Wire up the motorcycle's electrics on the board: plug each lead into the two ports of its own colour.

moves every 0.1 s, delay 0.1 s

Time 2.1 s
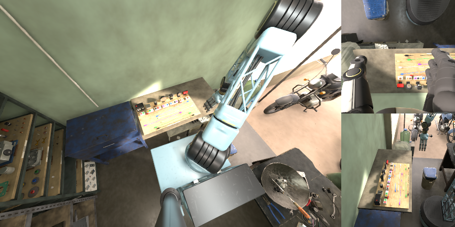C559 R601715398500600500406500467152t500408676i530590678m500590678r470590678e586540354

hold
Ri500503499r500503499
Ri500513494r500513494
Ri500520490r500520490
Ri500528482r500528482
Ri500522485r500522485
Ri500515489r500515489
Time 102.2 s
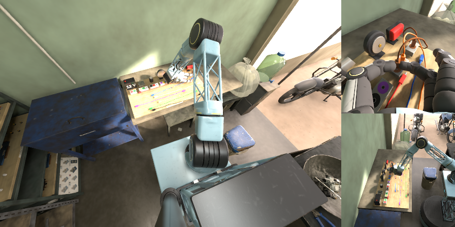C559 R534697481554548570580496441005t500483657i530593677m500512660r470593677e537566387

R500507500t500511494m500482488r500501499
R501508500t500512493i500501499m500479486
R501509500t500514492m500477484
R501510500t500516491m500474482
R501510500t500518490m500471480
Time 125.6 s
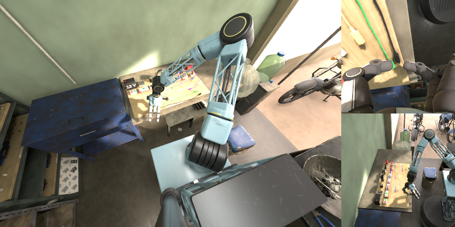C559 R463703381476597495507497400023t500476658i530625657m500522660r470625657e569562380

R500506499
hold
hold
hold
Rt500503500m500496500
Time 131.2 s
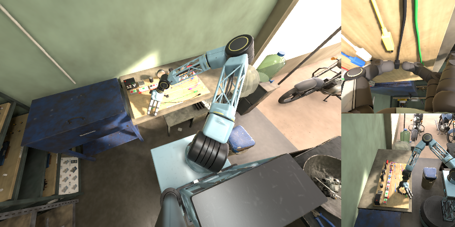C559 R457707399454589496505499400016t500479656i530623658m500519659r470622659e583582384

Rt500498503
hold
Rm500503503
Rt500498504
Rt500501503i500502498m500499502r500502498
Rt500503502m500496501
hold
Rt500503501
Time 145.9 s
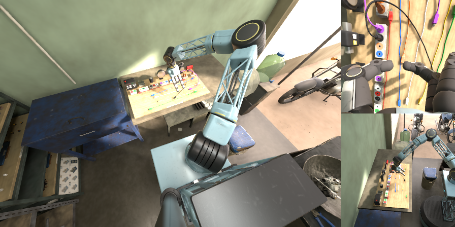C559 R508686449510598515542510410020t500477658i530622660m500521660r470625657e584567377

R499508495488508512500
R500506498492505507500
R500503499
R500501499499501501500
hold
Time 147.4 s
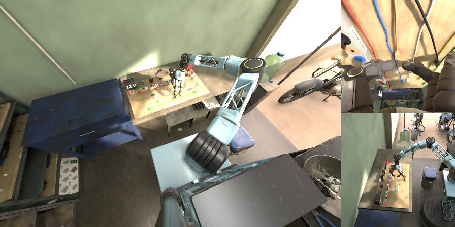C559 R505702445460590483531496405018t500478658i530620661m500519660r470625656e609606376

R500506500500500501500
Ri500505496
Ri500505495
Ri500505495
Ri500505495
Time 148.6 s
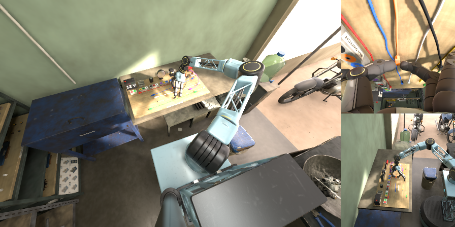C559 R505706446458589483531496405007t500483658i530621660m500514660r470625657e610610377

Rt500500499m500498499
Rt500503497i500502499m500494496r500496504
Rt500506496i500498502m500491494r500493506
R500500499t500507496i500493505m500490494r500493506
R501498498501499500500i500492506m500489494r500492506
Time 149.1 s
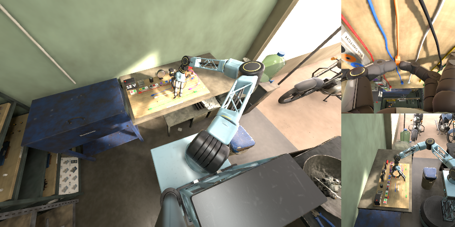C559 R505706446458589483531496405005t500484658i530622660m500512660r470622659e610610377

R502496497501497499500t500508496i500492506r500492506
R503496495501495498500i500492506r500492506
R504498493502493497500i500492505r500492505
R504502493502494497500i500492505r500492505
R503505495i500492505r500492505
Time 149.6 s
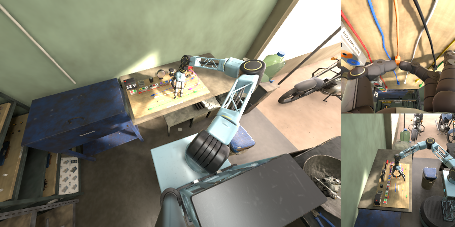C559 R507704443462591481537497407005t500484658i530612667m500512660r470610668e609607376

R502505498500498499500i500492505r500492505
Ri500492505r500493504
Ri500492505
hold
R500500500500500500500
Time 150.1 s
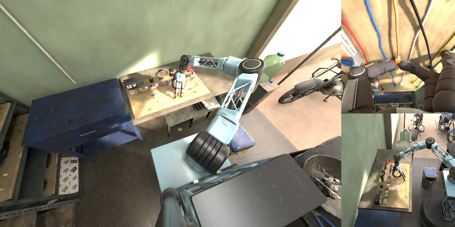C559 R508705442466591479539494408005t500484658i530608670m500512660r470600675e608606377

Ri500492504r500498501
hold
hold
Ri500492504
hold
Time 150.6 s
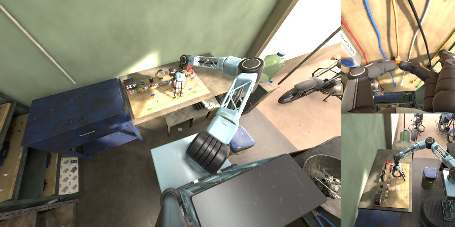C559 R508704442466592478539493408005t500484658i530604672m500512660r470598676e607605378

R500500500500500500500
hold
hold
Ri500493503m500488494r500499500
Ri500494503
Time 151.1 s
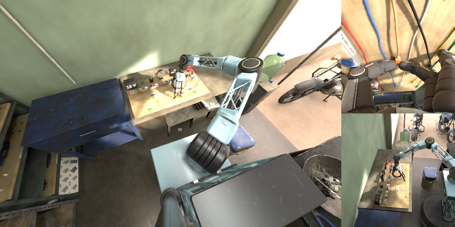C559 R508704442467592478539492408005t500484658i530601673m500512660r470598676e607605378

Rt500505497i500499500m500491495r500505497
Rt500499499i500506497m500500498r500517490
Rt500494500i500512493m500508499r500523485
Rt500493501i500522485m500510500r500523484
Rt500494500i500519486r500514489
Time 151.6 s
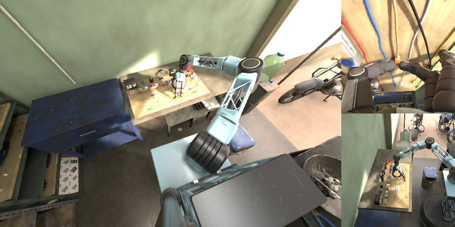C559 R508704442466592478539492408006t500483658i530606670m500512659r470610668e607605378

Rr500507494
hold
Ri500501499
hold
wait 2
R501503499502497503500t500501500m500499500
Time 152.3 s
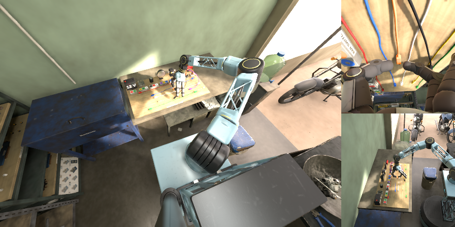C559 R508704442466592478539493408021t500477658i530624657m500521660r470625657e607605378

R503506499503494506500t500503499i500498501m500496498r500498502
R504508499502494506500t500502500i500501500m500499500r500501500
R502508500500495504500t500501500m500498500r500500501
R502510500t500503499i500497503m500495498r500496503
R501508500t500506498i500493506m500490496r500493506
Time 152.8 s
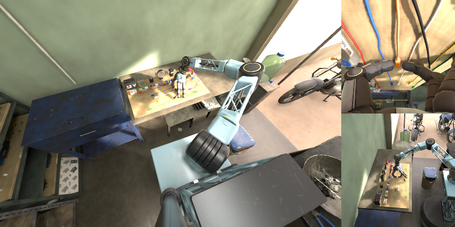C559 R508707441462589476546496411017t500479657i530628654m500519660r470624657e610612377

R502507500t500507497i500493506m500490495r500492506
Rm500493497r500492506
Rt500499502i500498502m500506503r500506495
Rt500498503m500508504
Rm500508504
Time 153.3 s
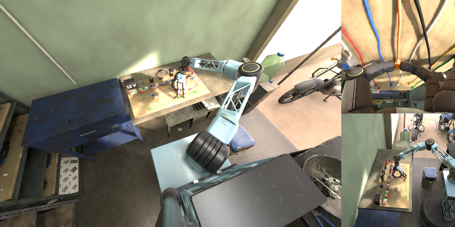C559 R508708442462589476546496411009t500481656i530628653m500513657r470616664e609612377

Rt500497504m500504502
Rt500498503i500495505m500500501
Rt500499502i500496504m500496501
hold
Rm500495500
Rm500495500
Rm500495500
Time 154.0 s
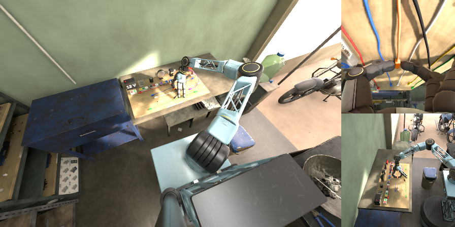C559 R508707442462589476547496412012t500481657i530628653m500516660r470625657e610611377

Rm500498500
Rt500506498i500494506m500489494r500498502
Rt500513494i500493507m500479487r500495505
Rt500518490m500472480r500493506
Rt500518490i500491508r500492507
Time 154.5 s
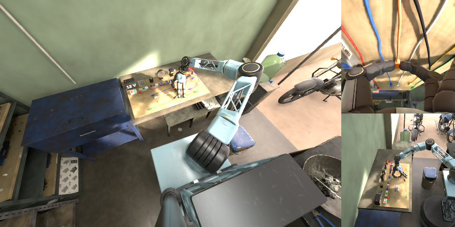C559 R508707442462589476547496412006t500482656i530629653m500511659r470623659e609612377

R501502500i500490509r500492506
R501497500i500491508m500473481r500492506
R501489500i500493507r500492506
R500483500t500518490i500493506m500472480r500492505
R499484500t500517491i500492506m500473482
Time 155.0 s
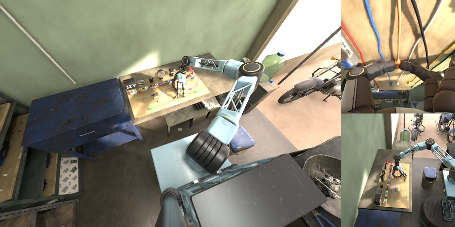C559 R509705441462589476547496412005t500483656i530623659m500512659r470611668e610610376

R500489500t500513493i500492506m500478486r500496503
R500494500t500511494i500492506m500480488r500494503
Rt500513493i500492505m500477486r500495503
Rt500515492i500492505m500475483r500498501
Rt500517490i500492505m500472480r500498501
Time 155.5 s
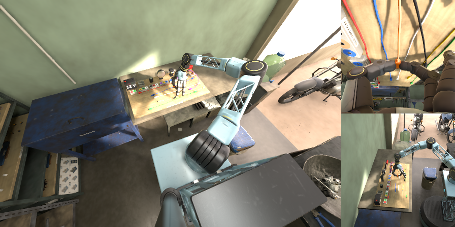C559 R509700441461589477547498412005t500483657i530612667m500512660r470601674e611608375

Ri500492505m500471479r500499500
Ri500492505
R500499500i500492504r500499500
R500493500r500497501
R500485500
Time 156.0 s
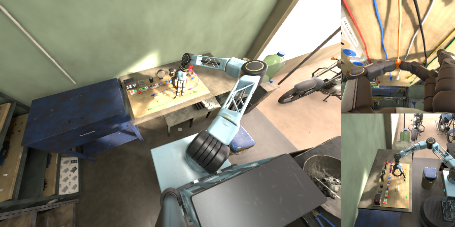C559 R509700441461589477547498412005t500484657i530600674m500512660r470600674e611608375

R500471501i500497501r500496502
R500459502
R499449504
R499442506
R499440508502499499500
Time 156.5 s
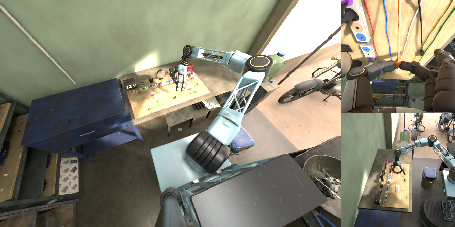C559 R509682442461589477547498412005t500484657i530595676m500512660r470595676e611598373

R499442509504498498500
R499446512509497494500
R498451514514496490500e484458493
R497459516519495487500
R497468517522493484500
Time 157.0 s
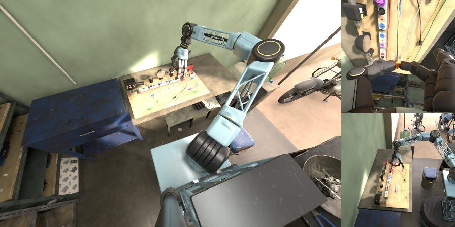C559 R508652449470595488551506414005t500484657i530594676m500512660r470595676e605578370

R498479518523493482500
R497490518522493481500
R497503518522493480500
R498515518521493478500
R498528516520493477500e462483507
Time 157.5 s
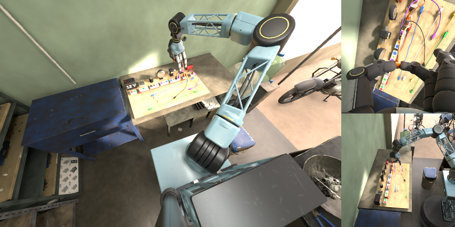C559 R508643460502597526567518428005t500484657i530594676m500512660r470595677e591555365

R498538515520493477500e460494515
R498549514518494477500e457505523
R498556511517496477500e454517531
R498561507515496479500e455530535
R498563505513497480500e456539536
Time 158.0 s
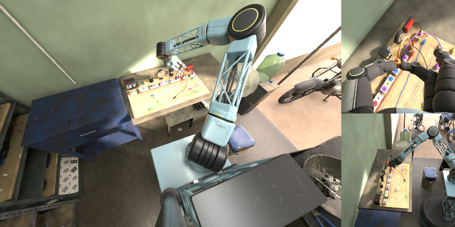C559 R508663469534574558581508441005t500484657i530594676m500512660r470595677e569555375

R499559502511498483500e460544534
R498551501509499487500e466543528
R500537500507500491500
R501524499504500494500
R500512499i500499500m500473481r500499500
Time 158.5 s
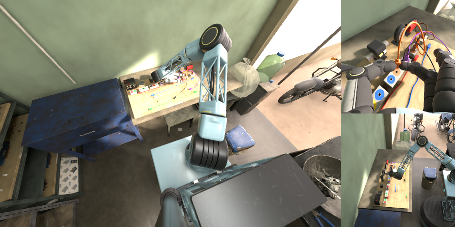C559 R507690471549551571583496445005t500484657i530594676m500512660r470595677e551575390

Rt500513493i500497501m500477486r500497501
Rt500510495i500494502m500482490r500495502
R501500499t500508496i500497502m500486492
Ri500500501m500485491r500499500
R500502500i500503499r500502499
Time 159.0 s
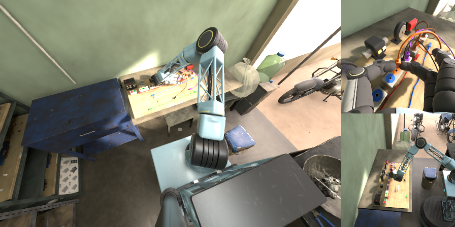C559 R508693470550549571583495445006t500483657i530590678m500512660r470591678e549577392

R500504500
R500504500
R500504499
R499504499i500502499r500502499
R499504500
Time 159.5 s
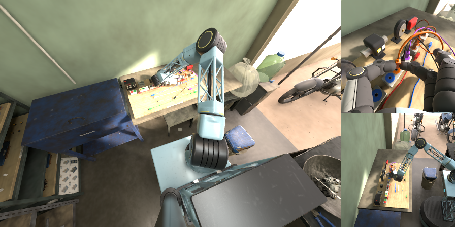C559 R508695470550549571583495445006t500483657i530593677m500512660r470593677e548578392

R500504500
R500504499
R500504500
R501503501
R501502501
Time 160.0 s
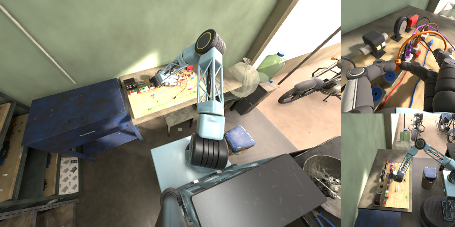C559 R507697470550549571583495445006t500483657i530594676m500512660r470594676e548580393

R501502500
R501503500
R501504500
R500500500t500511495m500482490
Rt500512494m500481488
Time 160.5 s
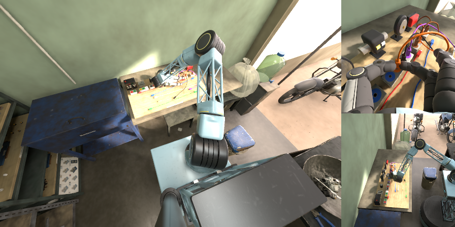C559 R508698471550549571583495445006t500483657i530594676m500512660r470594676e548581393

R501499500
hold
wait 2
Rt500513493m500478486
R501502500t500515492m500475484
R501504500t500517490m500473481
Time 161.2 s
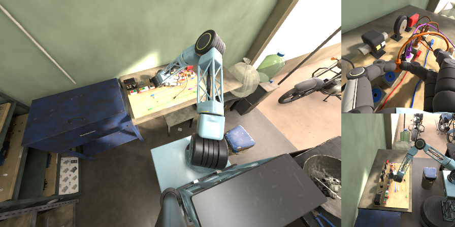C559 R508698471550549571583495445005t500483657i530594676m500512660r470594676e548580393

R501506499t500518489m500471479
R501507499
R501508500
R501509500
R502510500
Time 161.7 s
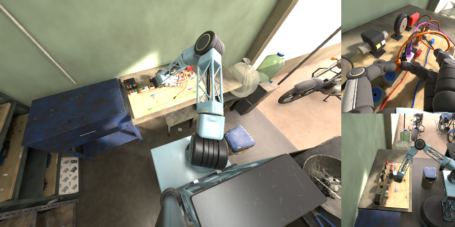C559 R507699471550548572583495445005t500484657i530594676m500512660r470594676e547582394

R502512500
R502511500
R502512500
R502514500
R502516500
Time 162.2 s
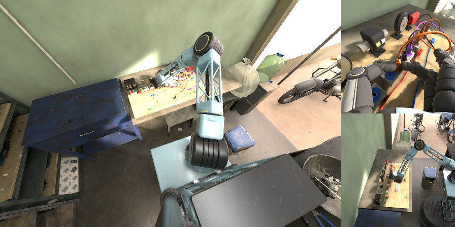C559 R507700471551548571583494445005t500484657i530594676m500512660r470594676e546583395

R500501501500500500500
R501501500500500501500
hold
hold
hold
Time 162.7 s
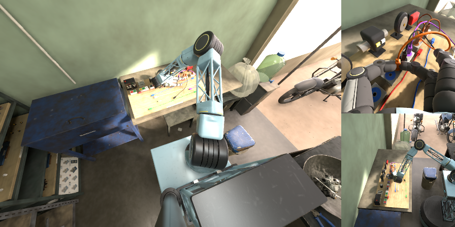C559 R507700471551549571583494445005t500484657i530594676m500512660r470594676e546582394

hold
R502501500501500501500
R502500500t500514492m500477485
Rt500505498m500491496
Rt500499500m500499500
Rm500501500
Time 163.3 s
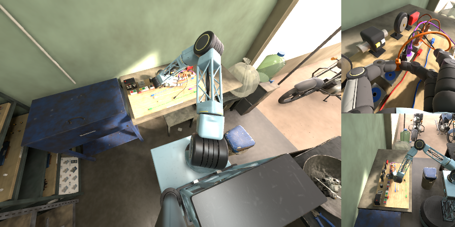C559 R507700470551549571583494445006t500483657i530594676m500512661r470595676e547582394

Rt500499499
Rm500500499
Rt500497499m500502499
Rt500496500m500504500
R501500500t500496500m500504500
Rm500502500
Rt500501500
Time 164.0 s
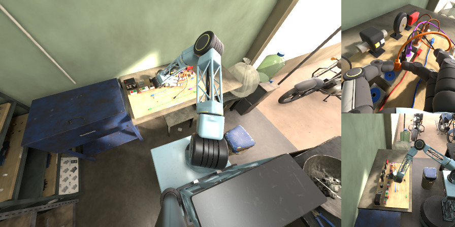C559 R508700470551549571583494445016t500478657i530594676m500517660r470594676e547582394

R500498499
R499495498t500501501i500507497m500502500r500507497
R498489496t500500501i500516491m500503500r500518490
R496484494i500517491
R492482490498500502500t500499501i500516490m500502500r500516490
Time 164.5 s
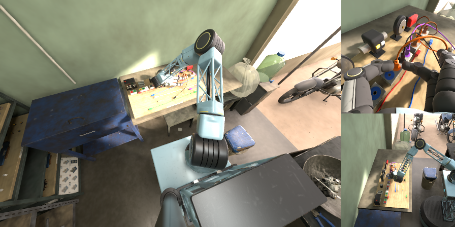C559 R507696469551548571583495445017t500478657i530604672m500519660r470605671e547580393

R487482486496501506500i500514490r500514490
R482484481492503511500i500512491r500512491e513485492
R476489477489505515500t500499500i500509493r500508493e517488493
R471493472486507519500i500505496e519492494
R466496468484508521500r500502498e520497495
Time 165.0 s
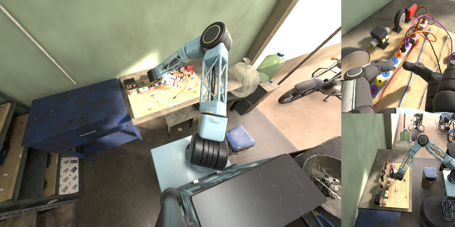C559 R497689459543566561580503440020t500478658i530624658m500520660r470623658e552571389

R463498466483509522500i500501499e519503498
R461500465483510521500e517509501
R461501464482511520500e515515504
R462502464481511519500e515520505
R464502466480511519500i500502498e515525507
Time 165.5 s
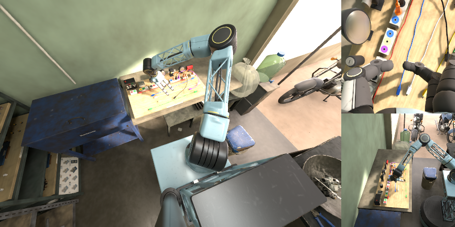C559 R476689439521593531564510424020t500477658i530623658m500520660r470624657e561573388

R466502469480511518500e514529508
R472502474482510515500e513528507
R477503479485508512500e511526506
R484503485490505508500
R490502491494503505500
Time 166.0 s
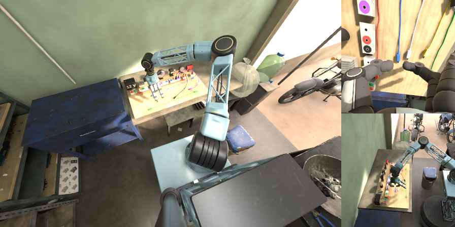C559 R460690424498600499548500412020t500477658i530623659m500520660r470624657e567586391

hold
R499500499
hold
hold
R500502500498500502500
R500503500496500505500i500502498m500499500
